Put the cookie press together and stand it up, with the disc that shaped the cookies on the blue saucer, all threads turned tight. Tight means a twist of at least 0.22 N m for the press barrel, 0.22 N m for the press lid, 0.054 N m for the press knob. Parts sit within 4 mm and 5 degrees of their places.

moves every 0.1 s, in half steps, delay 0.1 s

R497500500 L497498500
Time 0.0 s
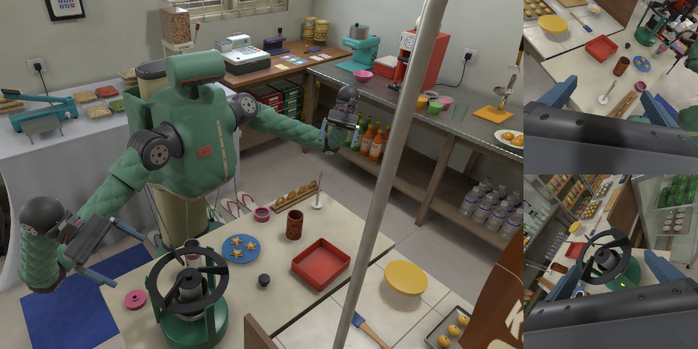C536 R426667389586548482466527410110e324747441 L572676540471554421404489527110e593744660

R499498501 L497496500
R497492500e499486496 L497492500e497500497
R497486500e499480496 L497484500e497492497
R497480500e500472497 L497478500e496484498
R496476501e499468499 L496472501e496480498
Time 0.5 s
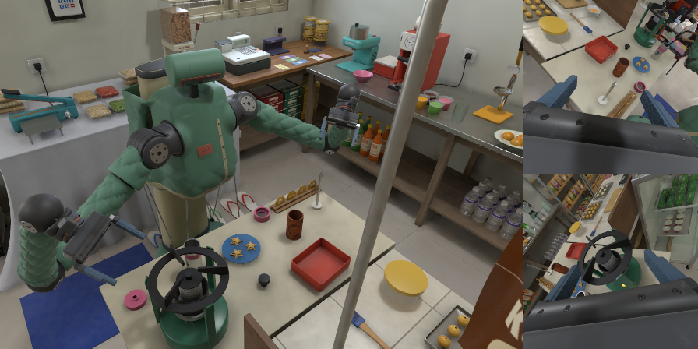C536 R426665389586548482466527410110e324745441 L572673540471554421404489527110e593743660

R496468501e497460497 L496466501e497474497
R494462500e499454496 L497460500e499468499
R496454498e499448493 L497454500e500462497
R497450500e498442491 L497448500e502458493
R497452500e498444491 L496448498e502460493
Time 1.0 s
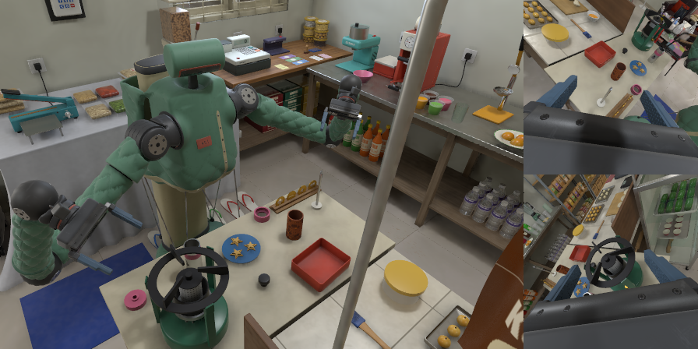C536 R426655389586548483466527410110e324736440 L572663540471554421404489527110e593733660

R497454500e497446494 L496452498e499462496
R497456500e499448496 L496454501e497464497
R496458501e499450496 L496456501e496464498
R494460500e499452496 L497458500e496466498
R496458498e499448496 L497456500e497464497
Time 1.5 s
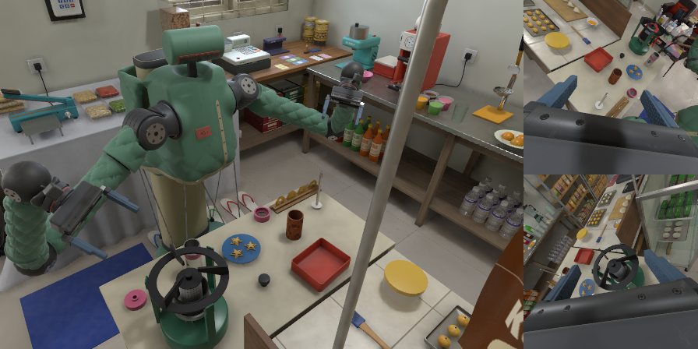C536 R426643389586548483466527410110e324723440 L572651540471554421404489527110e593721659

R497458500e499448496 L497456500e497464497
R496458501e499448496 L496456501e497464497
R496454501e497446494 L497452500e499462496
R497456500e499448496 L497456500e497464497
R497458500e499448496 L497456500e497464497
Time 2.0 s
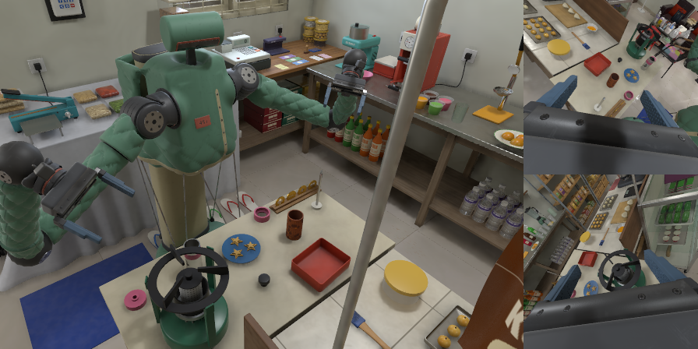C536 R426631389586548482466527410110e324712440 L572639540471554421404489527110e594709659

R496460498e499450496 L496456501e497464497
R494460500e499452496 L494458500e497468497
R496456501e497448494 L496456498e499466496
R497456500e497446494 L497454500e499464496
R497460500e499450496 L496458501e497466497
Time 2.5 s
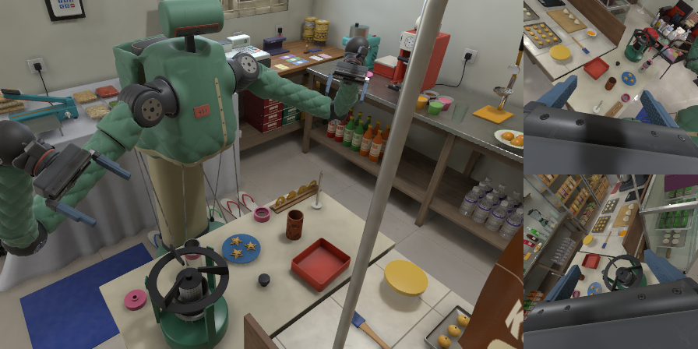C536 R426619389586548482466527410110e324700440 L572627540471554421404489527110e594698659

R497460500e499450496 L496458501e496466498
R496458501e499448496 L497456500e497464497
R494458500e499448496 L497456500e497464497
R494456500e499448493 L494456500e499464496
R497458500e499448493 L494456500e499466496
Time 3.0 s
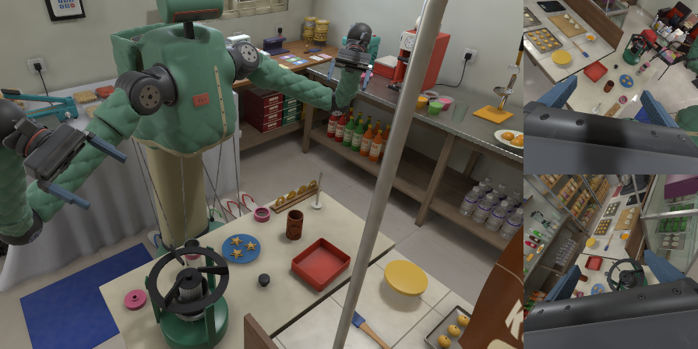C536 R426608389586548482466527410110e324689440 L572616540471554421404489527110e593686659

R497460500e499450496 L497458500e497466497
R496460501e499450496 L497458500e497466497
R496460501e499450496 L497458500e497466497
R496460498e497448494 L496458501e499466496
R496460498e497448494 L496458501e497468494
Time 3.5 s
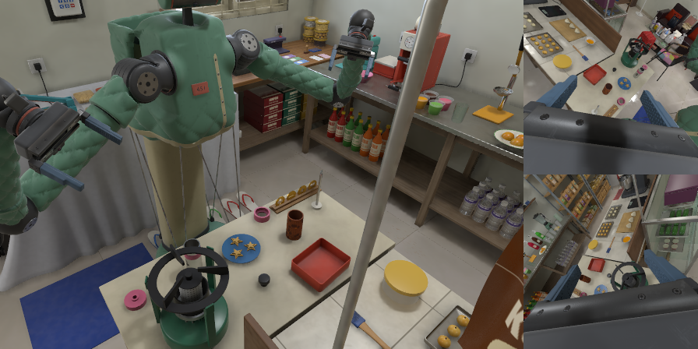C536 R426597389586548482466527410110e324678440 L572605540471554421404489527110e593675659

R496460501e499450496 L496458498e497466494
R496456501e499446496 L496454498e499462496
R494456500e497444494 L496452501e499462496
R494456500e499446493 L496454501e499464496
R497458500e499448493 L496458498e499466496
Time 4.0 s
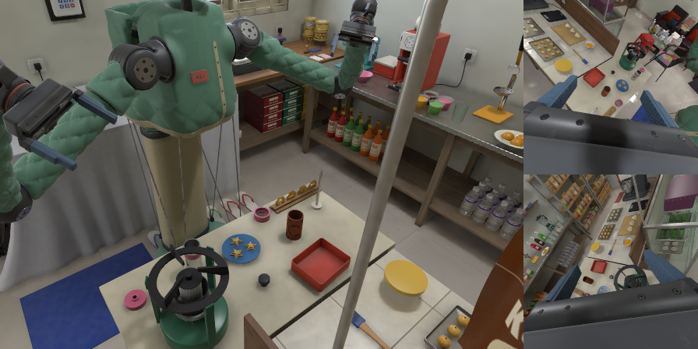C536 R426585389586548482466527410110e324666440 L572594540471554421404489527110e593664659

R497462500e497450494 L496460498e497468497
R497460500e499448496 L496458501e496466496
R494458500e499448496 L496456501e496464496
R494458500e499448496 L496456501e497464497
R496462501e499452496 L494460500e496468498
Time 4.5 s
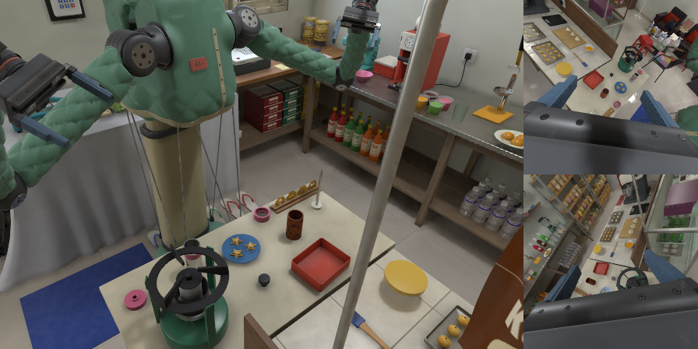C536 R426574389586548482466527410110e324655440 L572583540471554421404489527110e593653659

R496470501e500456497 L496468498e493474498
R494476500e500462497 L497474500e494480497
R496482498e499470496 L497480500e499488496
R497488500 L496486498e500496494
hold
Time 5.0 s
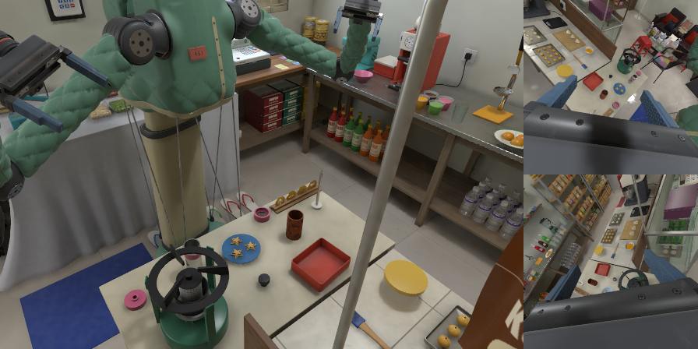C536 R426568389586548482466527410110e324648441 L572576540471554421404489527110e592645660

hold
L496496501
hold
hold
R516526512507504510478
R540556526514508522500
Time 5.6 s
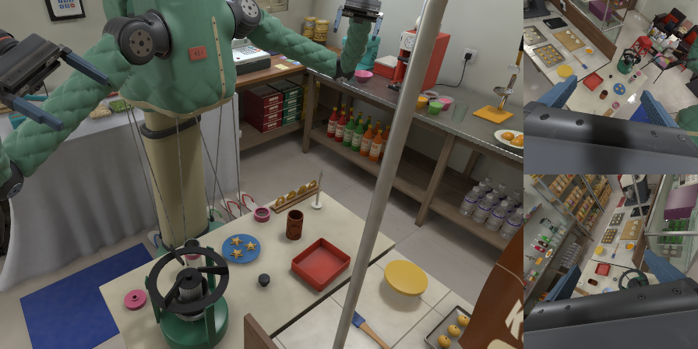C536 R427568389585549482466527410110e324647441 L572576540471554421404489527110e593644660

R556576538518512529500
R561584544520516531500
R563590546520518531500
R561590547520518528500
R560590551518518526500
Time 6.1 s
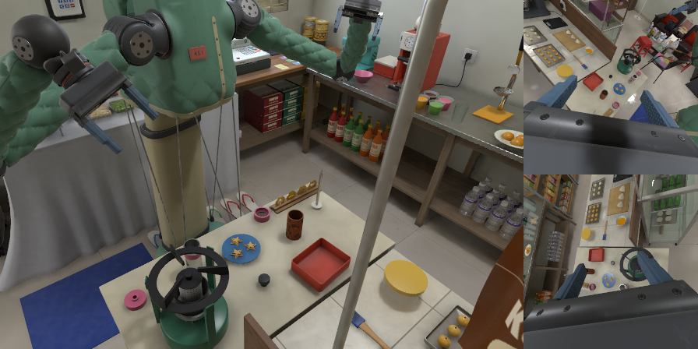C536 R444590400566573483446530421088e317636440 L572576540471554421404489527110e593644660

R557586551517518522500
R547574546515516516500
R537564542514514512500
R528556540511512509500e507404469
R519552534510512508500e527454470
